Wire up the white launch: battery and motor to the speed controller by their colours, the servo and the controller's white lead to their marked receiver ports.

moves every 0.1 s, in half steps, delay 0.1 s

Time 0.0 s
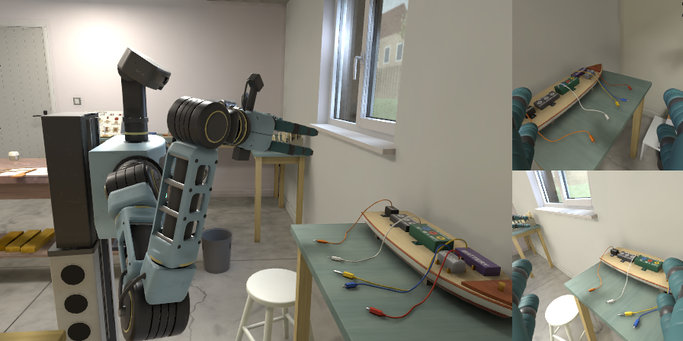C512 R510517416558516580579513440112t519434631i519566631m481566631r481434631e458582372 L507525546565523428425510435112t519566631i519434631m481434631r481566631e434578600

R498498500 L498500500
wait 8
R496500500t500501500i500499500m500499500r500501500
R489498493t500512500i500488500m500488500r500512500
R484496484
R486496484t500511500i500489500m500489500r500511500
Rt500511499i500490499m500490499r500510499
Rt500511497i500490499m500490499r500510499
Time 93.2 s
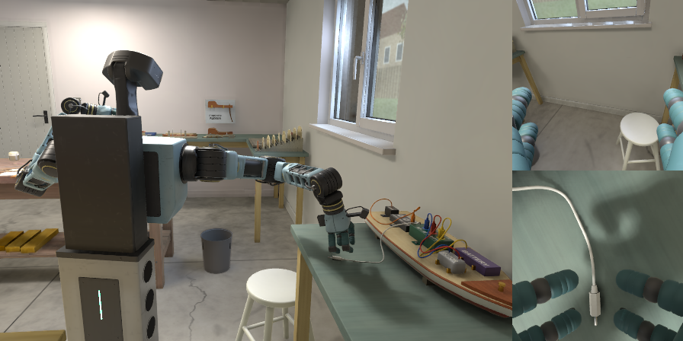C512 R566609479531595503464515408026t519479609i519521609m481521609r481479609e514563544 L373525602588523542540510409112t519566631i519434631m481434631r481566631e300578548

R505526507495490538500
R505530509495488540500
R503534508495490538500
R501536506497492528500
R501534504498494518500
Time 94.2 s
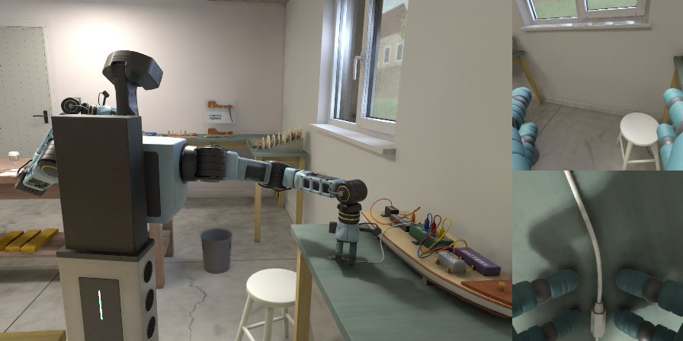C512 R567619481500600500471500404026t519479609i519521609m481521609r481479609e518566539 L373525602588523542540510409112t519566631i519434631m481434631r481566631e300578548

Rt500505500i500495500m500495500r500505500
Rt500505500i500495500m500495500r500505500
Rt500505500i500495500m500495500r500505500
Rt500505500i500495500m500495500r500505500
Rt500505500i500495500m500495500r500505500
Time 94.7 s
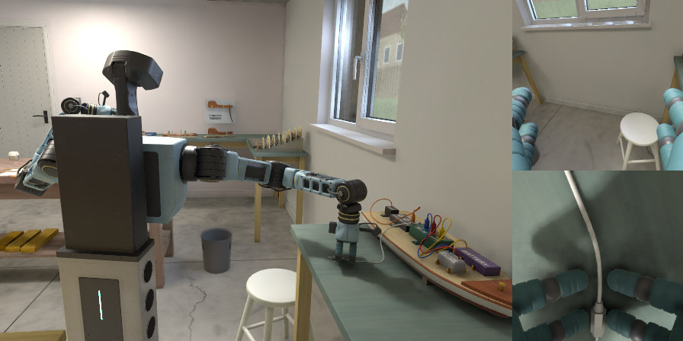C512 R567619481500600500471500404010t519487609i519513609m481513609r481486609e518566539 L373525602588523542540510409112t519566631i519434631m481434631r481566631e300578548

Rt500505500i500495500m500495500r500505500
Rt500505500i500495500m500501500r500500499
Rt500505500i500495500m500501500
Rt500501499i500499499m500497498r500503498
R500498498t500502498i500497497m500493497r500507497
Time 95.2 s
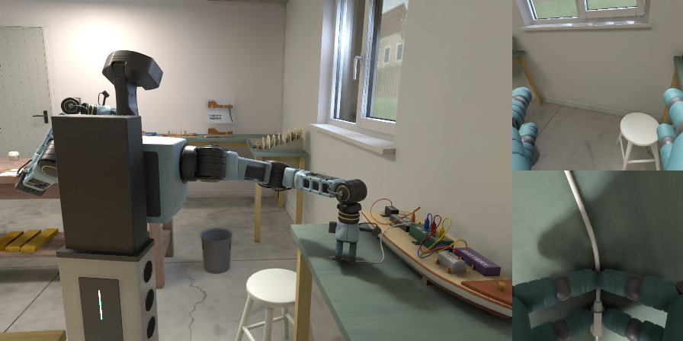C512 R567619481500600500471500404000t519494610i519508610m481512610r481488609e518566539 L373525602588523542540510409112t519566631i519434631m481434631r481566631e300578548

R500496498t500502497i500496496
R498492498m500494497
R498488498r500506497
R498484498500500498500
R500478498499500494500
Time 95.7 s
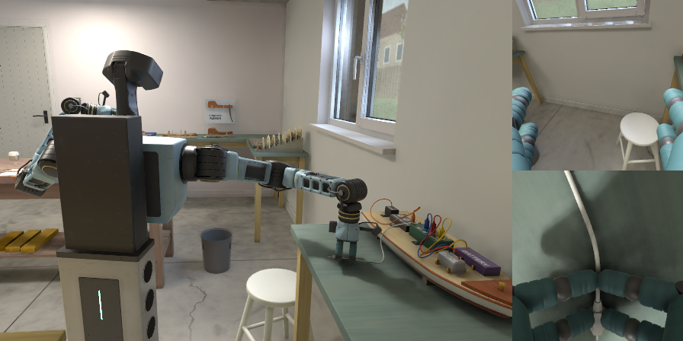C512 R567618481500600500471500404000t519494608i519507608m481510610r481490610e518565539 L373525602588523542540510409112t519566631i519434631m481434631r481566631e300578548

R500470498497500490500
R500466500498500486500
R498474500
R498486500
hold
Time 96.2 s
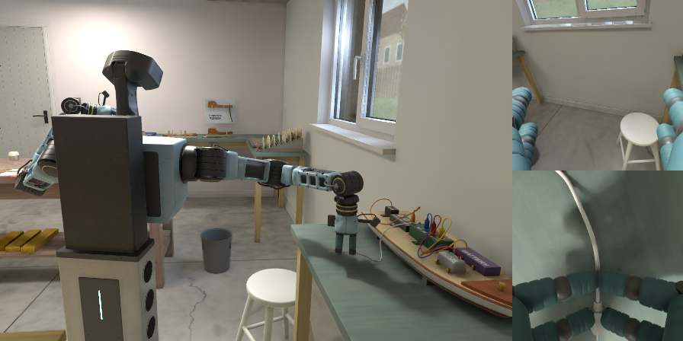C512 R567613481507600499471501404000t519494608i519507608m481510610r481490610e516564541 L373525602588523542540510409112t519566631i519434631m481434631r481566631e300578548

hold
hold
R520480502497498490500
R543462509495498479500
R567440516490498467500
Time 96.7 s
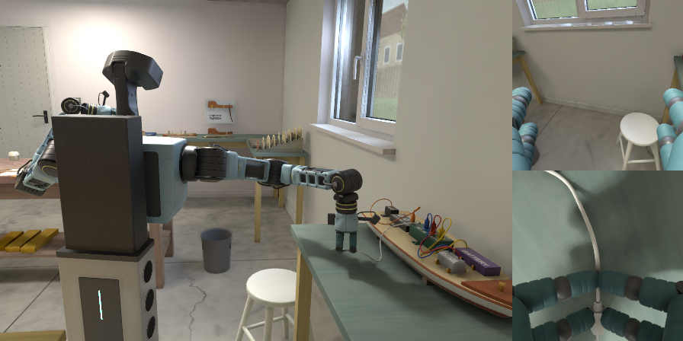C512 R570610482511599498471501404000t519494608i519507608m481510610r481490610e516564541 L373525602588523542540510409112t519566631i519434631m481434631r481566631e300578548

R582430522489496458500
R588424525490496454500
R589422527490496452500
R589424529490496452500
R587426529488496450500
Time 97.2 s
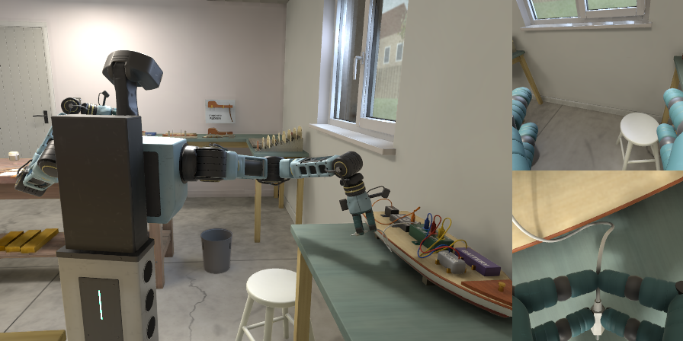C512 R588595487541591491474502403000t519494608i519507608m481510610r481490610e514562544 L373525602588523542540510409112t519566631i519434631m481434631r481566631e300578548

R585432531488496450500
R581436532488496450500
R576442534488496452500
R572448533488496452500
R570456535488496450500
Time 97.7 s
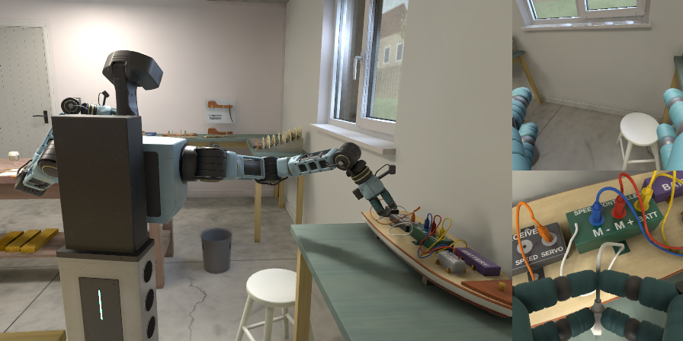C512 R606582494568571485477502403000t519494608i519507608m481510610r481490610e511564547 L373525602588523542540510409112t519566631i519434631m481434631r481566631e300578548

R566462536488496450500
R560470538488496450500
R556478539488496450500e474554499
R549488542488496452500
R545496542488496452500
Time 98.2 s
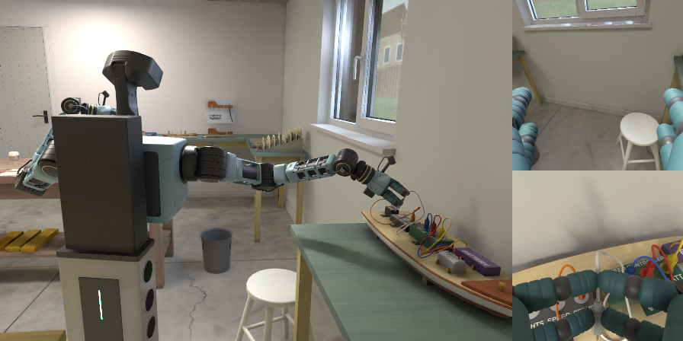C512 R619575502589543483480501402000t519494608i519507608m481510610r481490610e506573547 L373525602588523542540510409112t519566631i519434631m481434631r481566631e300578548

R539508543488496452500
R533518542488496452500
R523526539489496458500
R516530532492496465500
R511526526493498473500
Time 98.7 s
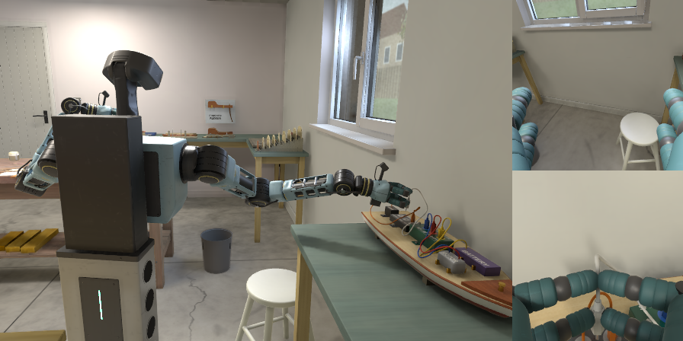C512 R626578511598512483483498401000t519494608i519507608m481510610r481490610e501586542 L373525602588523542540510409112t519566631i519434631m481434631r481566631e300578548

R508520519497498479500
R505512511498498488500
R501506504
hold
hold
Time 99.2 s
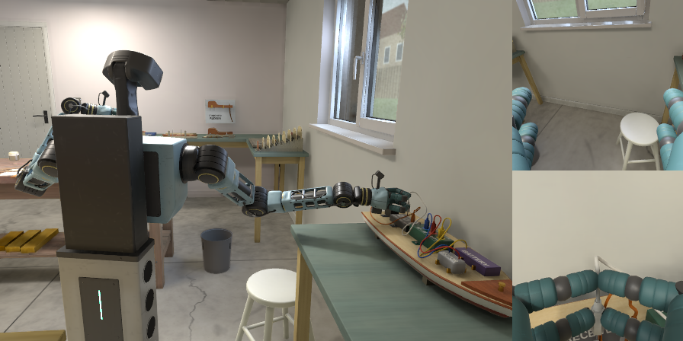C512 R627580514599503484484498401000t519494608i519507608m481510610r481490610e500591539 L373525602588523542540510409112t519566631i519434631m481434631r481566631e300578548

R498502500
R496508500
R496512498
R495512493
R494508487
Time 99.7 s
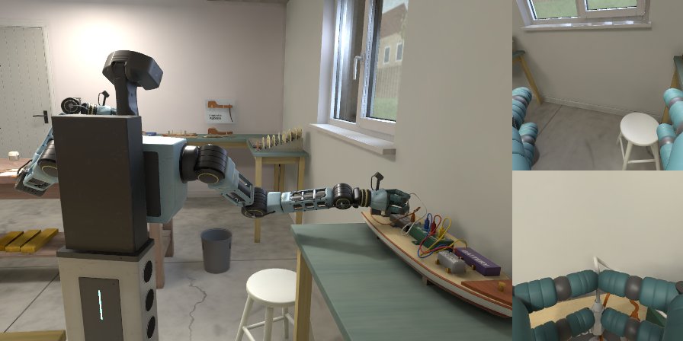C512 R627582514599503484484498401000t519494608i519507608m481510610r481490610e499592539 L373525602588523542540510409112t519566631i519434631m481434631r481566631e300578548

R492504481
R491502477
R491500477
R492500481
hold
